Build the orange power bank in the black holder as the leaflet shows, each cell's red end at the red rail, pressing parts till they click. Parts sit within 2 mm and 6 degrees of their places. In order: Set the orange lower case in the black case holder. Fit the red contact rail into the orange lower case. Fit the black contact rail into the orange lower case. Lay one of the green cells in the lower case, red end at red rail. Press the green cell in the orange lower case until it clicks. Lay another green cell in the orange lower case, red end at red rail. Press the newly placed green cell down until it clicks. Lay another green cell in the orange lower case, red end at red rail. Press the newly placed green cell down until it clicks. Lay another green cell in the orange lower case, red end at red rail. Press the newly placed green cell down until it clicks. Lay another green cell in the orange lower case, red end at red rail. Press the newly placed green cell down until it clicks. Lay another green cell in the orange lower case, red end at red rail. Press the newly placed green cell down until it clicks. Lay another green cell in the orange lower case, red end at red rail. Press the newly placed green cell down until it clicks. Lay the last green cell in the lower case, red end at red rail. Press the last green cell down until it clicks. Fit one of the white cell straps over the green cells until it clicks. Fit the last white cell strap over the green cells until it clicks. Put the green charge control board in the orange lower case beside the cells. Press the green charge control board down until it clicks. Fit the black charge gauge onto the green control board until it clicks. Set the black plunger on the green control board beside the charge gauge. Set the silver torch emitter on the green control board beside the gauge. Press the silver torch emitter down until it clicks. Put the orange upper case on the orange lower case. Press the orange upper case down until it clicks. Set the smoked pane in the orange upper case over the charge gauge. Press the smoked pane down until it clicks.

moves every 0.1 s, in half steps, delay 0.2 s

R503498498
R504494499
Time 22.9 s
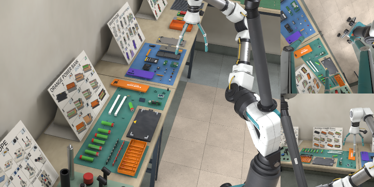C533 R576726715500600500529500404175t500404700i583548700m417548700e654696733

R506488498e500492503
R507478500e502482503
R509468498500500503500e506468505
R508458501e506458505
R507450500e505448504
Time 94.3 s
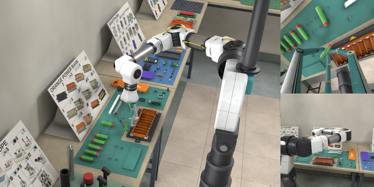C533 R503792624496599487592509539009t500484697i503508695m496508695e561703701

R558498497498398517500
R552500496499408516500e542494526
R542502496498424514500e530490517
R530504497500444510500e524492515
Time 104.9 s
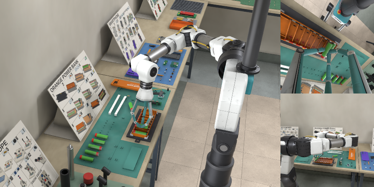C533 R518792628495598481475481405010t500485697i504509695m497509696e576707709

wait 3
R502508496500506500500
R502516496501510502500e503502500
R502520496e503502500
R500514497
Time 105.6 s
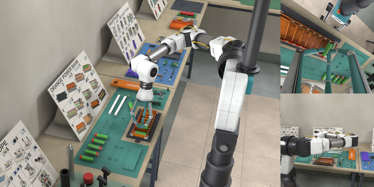C533 R518794628495598482472481406010t500485697i504509695m497509696e576708709

R500512497
R500512497t500530488i470478482m530477481
R501508494t500510496i489492495m511492495
R500502493t500499500i501500500m499500500
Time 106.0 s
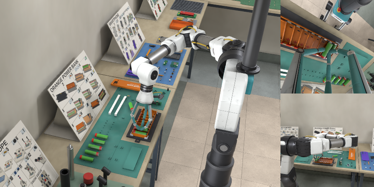C533 R518797628494598482471481406010t500485697i504509695m497509696e576708709

Rt500499500i501501500m499500500
Rt500499500i501501500m499501500
Ri501502500m498502500
Rt500499499i502502500m497502500
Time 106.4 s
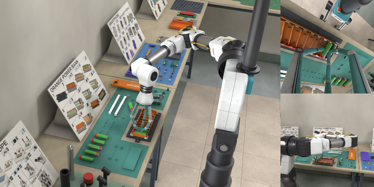C533 R518797627494598482471481406014t500481698i506509696m496509696e575708708

Rm497503500
hold
R502494496508500497500t500502501i502502501m498502501
R502484493526500491500t500503500
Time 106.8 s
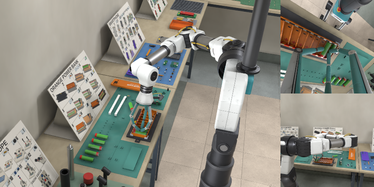C533 R517797627494598482471481406017t500480697i507510695m493511695e575708708

R502478496538500487500i501501500
R503482508533500490500t500498501i506501502m493501502
R506494518t500495502i508500502m491500502
R509508518t500495502i508500502m491500502
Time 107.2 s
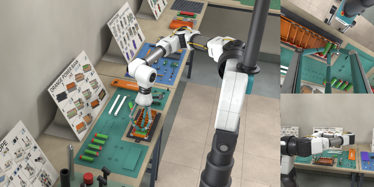C533 R518795628499600498470498405020t500482697i510512697m490512697e565707703

R506518511500500500500i505500501
R501522502i503500501m497500501
R502520499i503500501m497500501
Rt500499500i503501502m496501502
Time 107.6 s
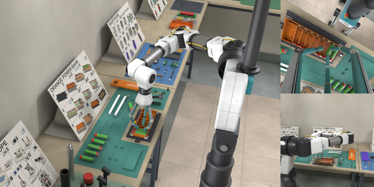C533 R519796630499600500470500405030t500478699i518511698m483511698e566707704

Ri503502503m495502503
R501518502i504502504
Ri504503504m494503504
Ri505503504
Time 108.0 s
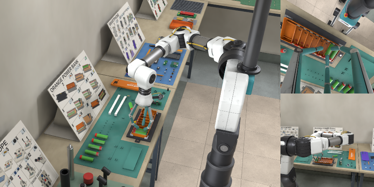C533 R519796630499600499470499405029t500477699i518510697m483510697e566707704

Ri506504504m493504504
R501516502t500498500i509506504m489506504
R503504500m488506504
R502492506502494499500i511507504m487507504
R497482520502476499500i512506505m486506504
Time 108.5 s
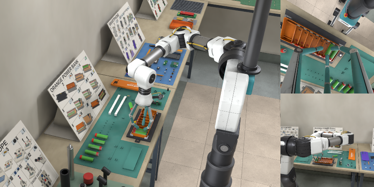C533 R519796630499600499470499405030t500475699i518510698m483510698e566707704

R492478539503452500500e526474521
R485482564503422500500i501500500m499500500e539468528
R481488584500398500500i494497497m506497498e549466531
R479494598500382500500i494496497m507496498
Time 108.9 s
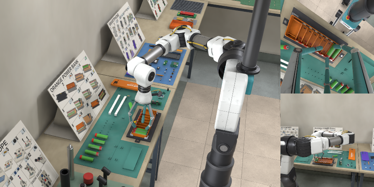C533 R518793635500600500488500401049t500475699i529517703m470517702e569704706

R478498604500376500500i496497498m506497498
R477498605501374502500
R477498605503374500500
R474496605501374502500i499500500
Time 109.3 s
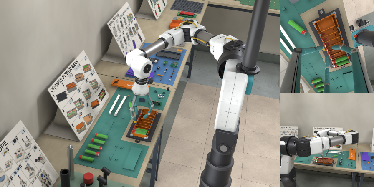C533 R514793652500600500554500416039t500475699i523513700m477513700e578700711

R477496602502378499500e532484513
R480498593500388500500e524486509
R483502578501402502500
R486506558501424502500
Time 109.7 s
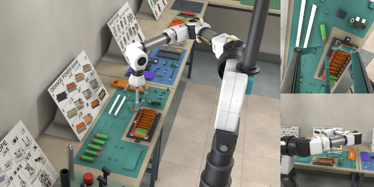C533 R509793671500600500597500475038t500475699i522513700m478513699e584697714

R492510539501446502500
R496508521500468500500
hold
hold
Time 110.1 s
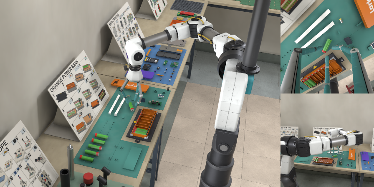C533 R507794681500600500598500518038t500475699i522513700m478513699e586697714

hold
hold
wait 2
R502512496503500500500
R502526496
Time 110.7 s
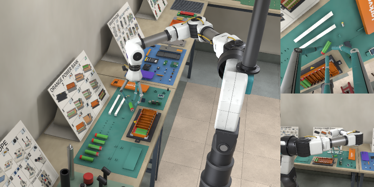C533 R506795682500600500598500522038t500475699i522513700m478513699e586697714

R502534496
R500528497
R500518497
R500512497t500502500i497499500m502499500
